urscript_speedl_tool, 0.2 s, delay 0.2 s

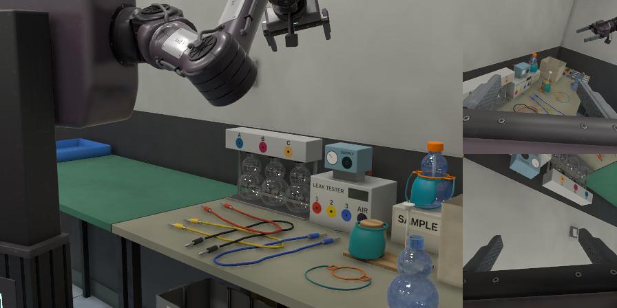R 154 -1 1393, 25 50 83, -96 22 16, 110. L -285 43 1776, 95 7 -32, -31 -13 -94, 110. Base. Camera 522, 0 18 98, 100 0 0

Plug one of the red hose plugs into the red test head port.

speedl(in_tool([0.002, -0.002, -0.002, 0.00, 0.00, 0.00]), a=5) # right
rq_move(0) # right
speedl(in_tool([0.001, 0.002, 0.002, 0.00, 0.00, 0.00]), a=5) # left
rq_move(0) # left
set_base([0.001, -0.002, 0.00])
